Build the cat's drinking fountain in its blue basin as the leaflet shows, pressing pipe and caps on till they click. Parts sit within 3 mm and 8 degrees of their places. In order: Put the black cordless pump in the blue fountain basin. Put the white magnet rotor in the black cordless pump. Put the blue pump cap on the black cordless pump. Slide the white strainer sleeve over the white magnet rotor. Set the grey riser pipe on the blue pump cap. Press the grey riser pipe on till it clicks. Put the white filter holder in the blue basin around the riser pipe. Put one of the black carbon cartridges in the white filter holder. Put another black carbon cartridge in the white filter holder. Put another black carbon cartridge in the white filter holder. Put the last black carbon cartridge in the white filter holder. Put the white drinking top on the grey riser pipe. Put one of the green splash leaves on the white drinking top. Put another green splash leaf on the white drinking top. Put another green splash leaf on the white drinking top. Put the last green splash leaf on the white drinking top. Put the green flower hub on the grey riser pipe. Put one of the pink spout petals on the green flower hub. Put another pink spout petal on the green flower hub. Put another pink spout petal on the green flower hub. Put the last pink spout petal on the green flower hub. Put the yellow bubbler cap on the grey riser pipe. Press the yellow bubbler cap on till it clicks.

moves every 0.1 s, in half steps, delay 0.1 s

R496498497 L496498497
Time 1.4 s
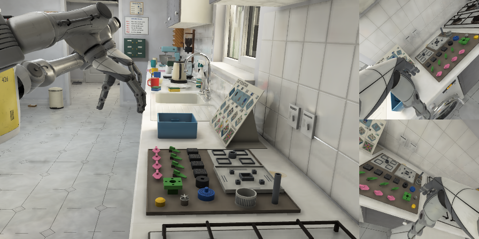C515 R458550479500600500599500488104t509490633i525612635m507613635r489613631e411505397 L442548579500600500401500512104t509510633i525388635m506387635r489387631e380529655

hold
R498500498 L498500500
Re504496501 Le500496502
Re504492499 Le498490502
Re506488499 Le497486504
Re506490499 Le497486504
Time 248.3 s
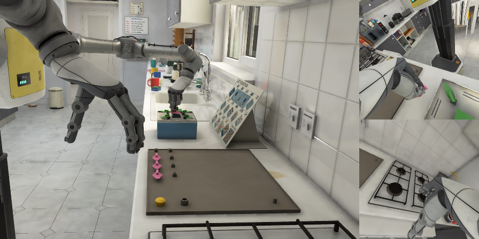C515 R468543382500600500597500475104t509490633i525612635m506613635r489613631e359479371 L497577611491599512539492592000t517459634i517441636m507451568r489453560e433514651

L536474602508442503500t501484495
L534486600506442503500t501484494
L531500591506448503500t501484494
L521520562504468503500t501484494
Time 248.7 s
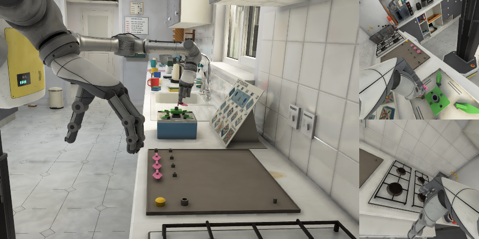C515 R468543382500600500597500475104t509490633i525612635m506613635r489613631e359479371 L504574632483598511498489599000t517459635i517441636m507451568r489453560e430512653

L510532528502488500500t501484494e512512488
L501524506t501484494
Lt501484495
L496498499t501484495
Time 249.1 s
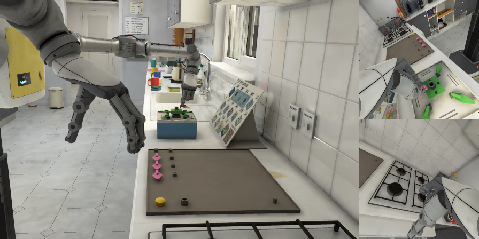C515 R468543382500600500597500475104t509490633i525612635m506613635r489613631e359479371 L505578636482598510493488599000t517459634i517441636m507451568r489453560e431513652

Lt501484495
Lt501484494
Lt501484494
L498502500t501484494
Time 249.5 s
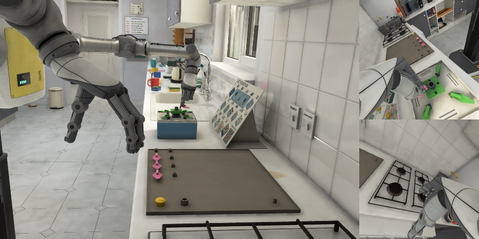C515 R468543382500600500597500475104t509490633i525612635m506613635r489613631e359479371 L505578636482598511493488599000t517459635i517441636m507451568r489453560e431513652

L500506500500498500500t501484494
L498510502t501484494
L498508502t501484495
L498506500t501484495
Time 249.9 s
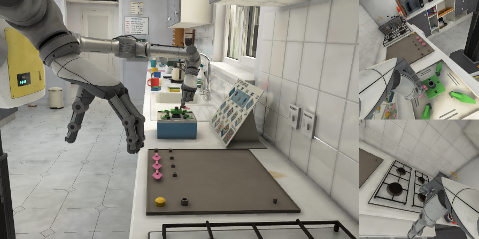C515 R468543382500600500597500475104t509490633i525612635m506613635r489613631e359479371 L506580636482598510492488599000t517459634i517441636m507451568r489453560e431514652

L496504499t501484495
L498504498t501484494
L503504496t501484494
L502502498497500493500t501484494
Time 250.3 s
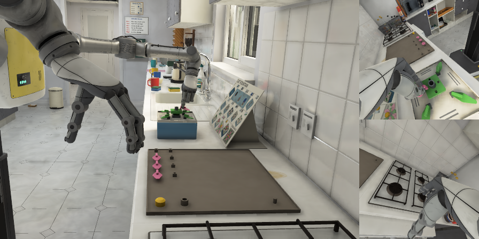C515 R468543382500600500597500475104t509490633i525612635m506613635r489613631e359479371 L506581636482598510492488599000t517459635i517441636m507451568r489453560e432515651

L493500503491500480500t501484494
L485496506488500474500t501484494
L480496509485498476500t501484494
L485496508486498482500t501484494
